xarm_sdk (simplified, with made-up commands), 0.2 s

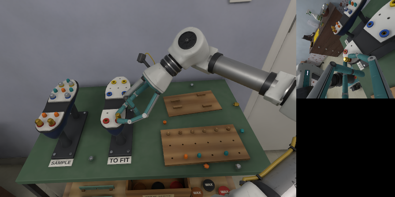R 463 -65 185, -24 75 -61, 19 -58 -79, 43, tips 0 53 154, 14 7 199, -14 6 199. Base. Camera 87 -177 590, 74 3 -67, -2 -100 -6
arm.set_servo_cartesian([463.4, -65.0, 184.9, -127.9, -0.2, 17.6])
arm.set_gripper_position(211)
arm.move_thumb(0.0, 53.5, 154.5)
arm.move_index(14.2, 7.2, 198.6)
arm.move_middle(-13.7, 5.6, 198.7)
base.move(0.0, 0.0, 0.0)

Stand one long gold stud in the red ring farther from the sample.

arm.set_servo_cartesian([463.3, -65.1, 185.4, -127.8, -0.2, 17.6])
arm.set_gripper_position(199)
arm.move_thumb(0.0, 53.6, 154.3)
arm.move_index(14.3, 7.7, 198.1)
arm.move_middle(-13.7, 6.5, 198.2)
base.move(0.0, 0.1, 0.0)
